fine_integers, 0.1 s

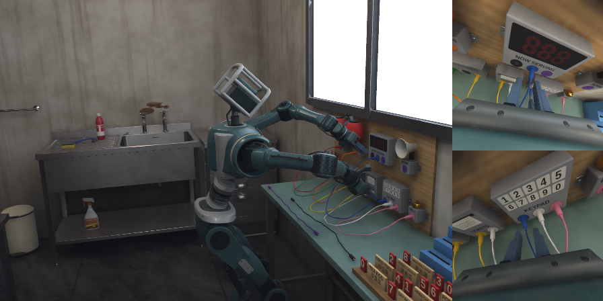R 580 -235 103, 77 6 -64, -6 -98 -17, 24. L 584 -139 283, 76 -10 -65, 1 -99 17, 24. Base. Camera -369 -1802 717, 19 96 -22, 98 -20 -4
57951,-23534,10295,-27273,1860,-12726,2361,58412,-13913,28279,27177,1226,12390,2361,0,0,0

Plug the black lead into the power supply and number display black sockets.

53315,-25430,12185,-27474,4030,-13100,2361,54484,-11001,29625,27665,2196,12125,3061,-6,4,0
